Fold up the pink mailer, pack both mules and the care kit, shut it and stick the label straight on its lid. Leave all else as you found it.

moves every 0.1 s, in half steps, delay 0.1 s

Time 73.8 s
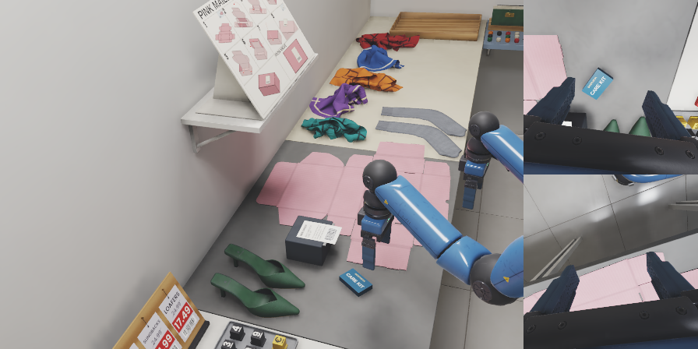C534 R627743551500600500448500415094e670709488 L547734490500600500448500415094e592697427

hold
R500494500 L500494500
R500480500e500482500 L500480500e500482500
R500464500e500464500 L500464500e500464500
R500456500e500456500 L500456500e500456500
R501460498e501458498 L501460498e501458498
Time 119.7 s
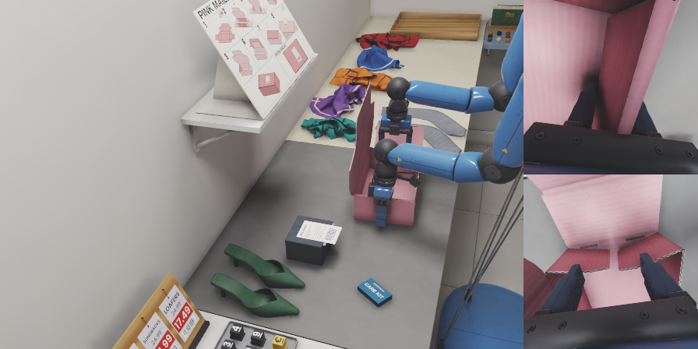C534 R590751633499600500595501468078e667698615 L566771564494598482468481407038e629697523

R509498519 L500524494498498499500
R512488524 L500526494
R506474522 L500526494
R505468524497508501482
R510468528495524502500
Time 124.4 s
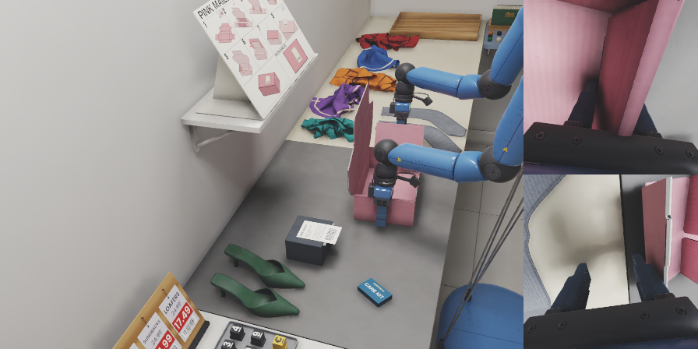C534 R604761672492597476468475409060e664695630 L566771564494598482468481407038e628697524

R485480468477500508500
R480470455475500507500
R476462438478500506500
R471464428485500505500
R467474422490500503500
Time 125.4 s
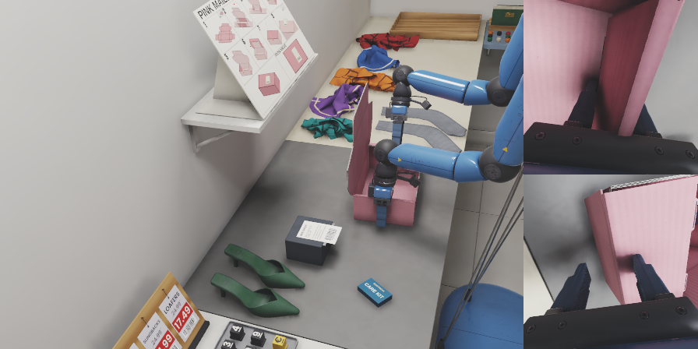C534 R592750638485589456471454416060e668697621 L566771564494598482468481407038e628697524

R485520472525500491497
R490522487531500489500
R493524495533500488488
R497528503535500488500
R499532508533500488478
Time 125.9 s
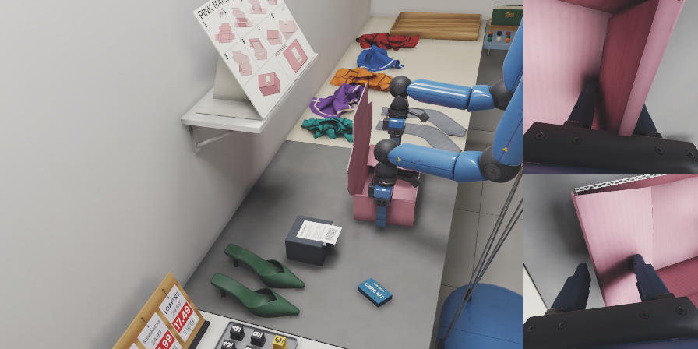C534 R589755631492597478468477408060e668698617 L566771564494598482468481407038e628697524

R501534513529500488500
R502534516523500490500
R501534518520500493500
R501532520518500494500
R504532521518500494500
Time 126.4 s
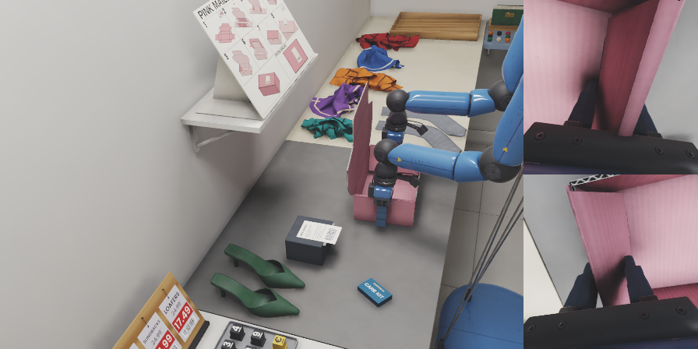C534 R590763634501600505467505406039e667697615 L566771564494598482468481407038e628697524

R506532522516500492500
R506532522514500493500
R506528522513500495500
R503522519510500496500
R501520513508500497500
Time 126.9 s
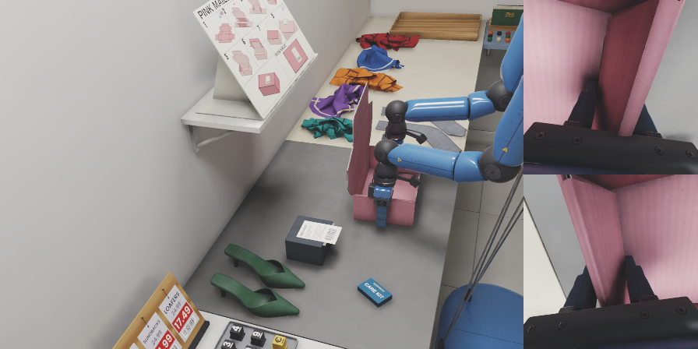C534 R592769638505598517468518407039e665697614 L566771564494598482468481407038e628697524

R500526511
R501536509503502497500
R503542510 L502526494
R502546512
R502546512
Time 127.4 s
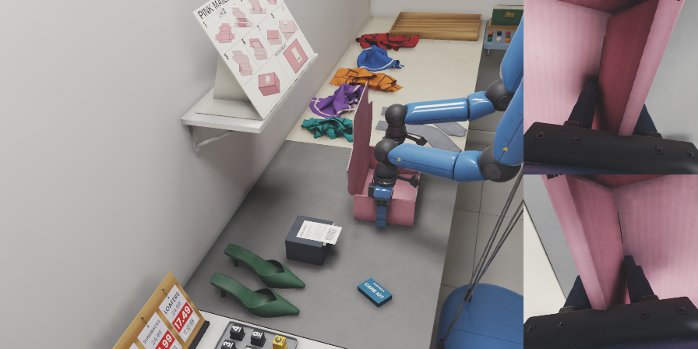C534 R592771639506598519468520407039e664697615 L566771564494598482468481407038e628697524

R502548512
hold
R502544512
R501532509501500498500
R501518509
R501516509501502498500
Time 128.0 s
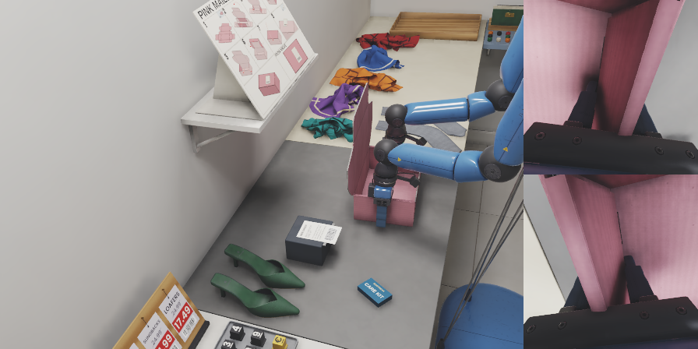C534 R592772639506598518468519407038e664697615 L566771564494598482468481407038e628697524

hold
hold
R496496498490500503500 L504502500506500496500
R493470491482500506500 L506476507516502493500
R492436488477502508500 L503440514523500492500
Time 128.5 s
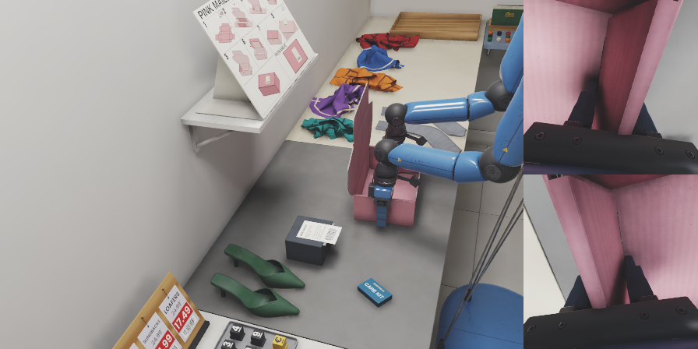C534 R592771638505599515468516407038e665697615 L567771564495599484468483407038e629697523

R495410485475502509500 L503410514525500493500
R502404494484500507500 L502406501518500494500
R507408509493500501500 L495412485510500497500
R516430539 L479430461511500500500
R525454571498500499507 L463450437515498500534
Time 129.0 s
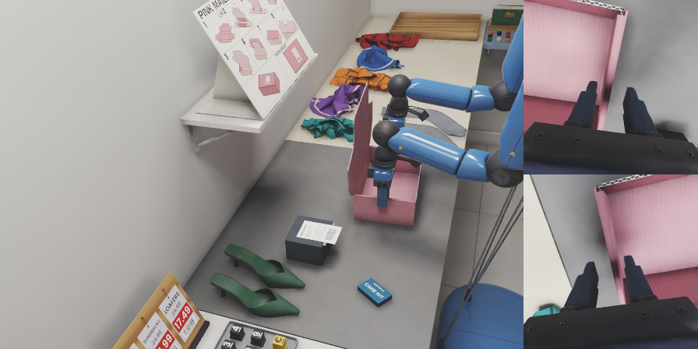C534 R592749637500600500467500406038e668698616 L567750565500600500467500406038e632698519

R532478586 L452464426518498499500
R535492590 L449472425517498501500
R538500591 L444480425516496504500
R541504590503500499500 L441484428514496503500
R541506590 L432488433511496505500
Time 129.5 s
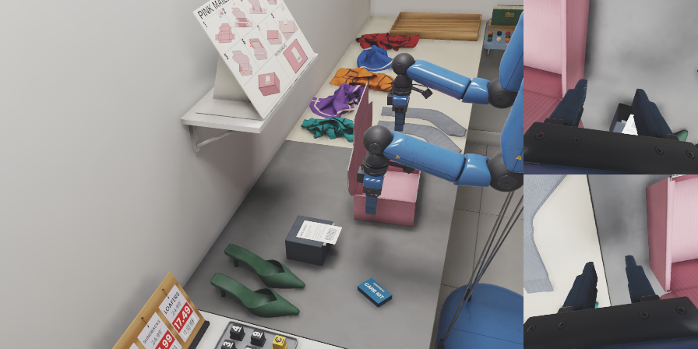C534 R601742662500600498467498406045e668697621 L552739544499598518469516406072e628698514

R536506586 L423492440510494506500
R521504554 L415496448510494506500
L410498457510494508500
R500500500 L407502462509494510500
L407502464508494512500
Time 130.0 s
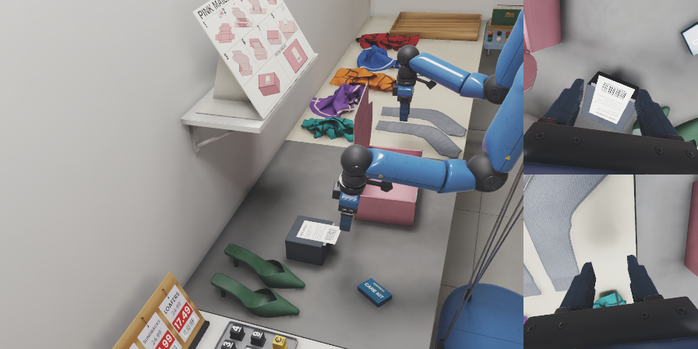C534 R608743676500600499467499406045e667697625 L532737530493596527473524407072e615695512

L406502466509494515500
L403504467508494516500
L404506469507492516500
L409504474507492514500
L444502484504496510500
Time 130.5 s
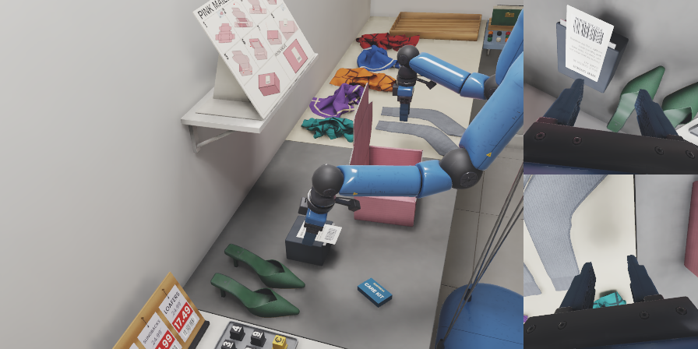C534 R608743676500600500467500406045e667697625 L506738521479592534475529408072e597687507

L483500495
hold
hold
hold
hold
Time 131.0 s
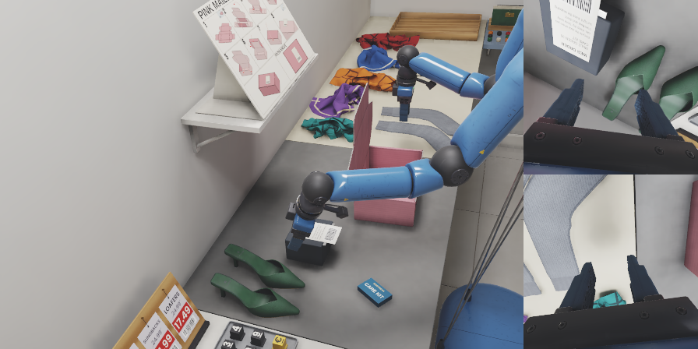C534 R608743676500600500467500406045e667697625 L498739518475590536475529408072e593684506

R500500500 L500502500
R503498499 L503502499
R504498500 L503500497
hold
hold
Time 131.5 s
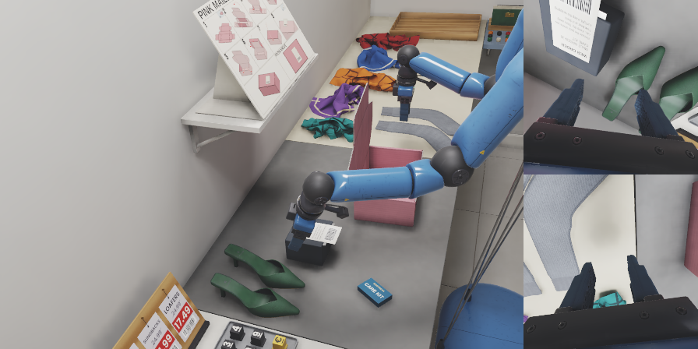C534 R608743676500600500467500406045e668697625 L499739518475590535475529408072e593684506

hold
B500502499
B500509495
L500500500 B500519488
B501531481
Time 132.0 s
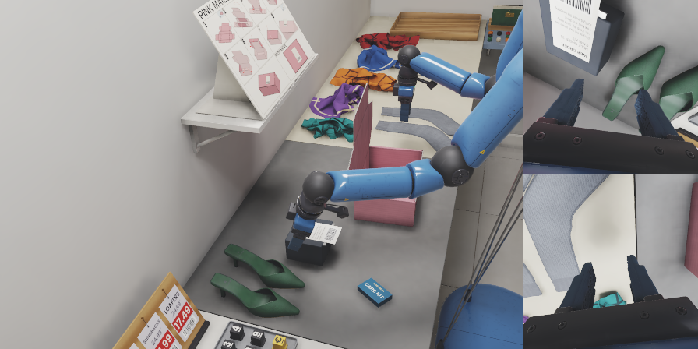C534 R609743675500600499466499406045e667697621 L498738519475590535474529408072e591684504

B502540475
B502547471
B502551468
B502553467
B503551467
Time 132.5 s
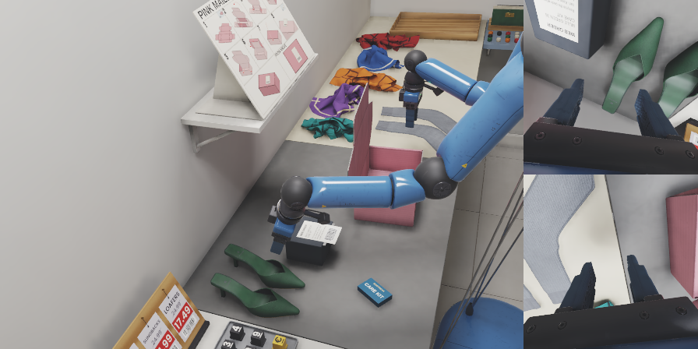C534 R611743659500600500456500410045e664697599 L484739515479590538464529411072e575684491

B503547470
B502541474
B501533479
B501523485
B500512492
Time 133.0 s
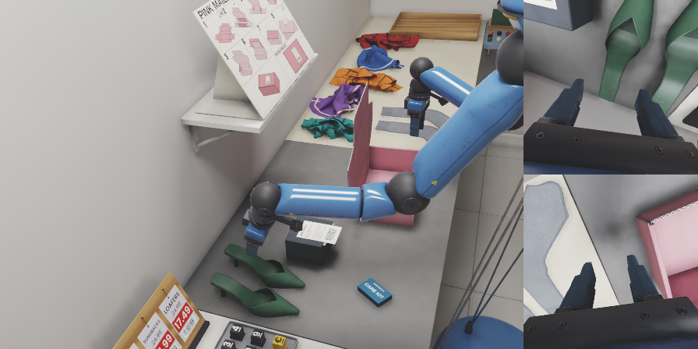C534 R611743646500600500447500415045e659697584 L472739515483590540456530415072e562684483

hold
hold
hold
hold
hold
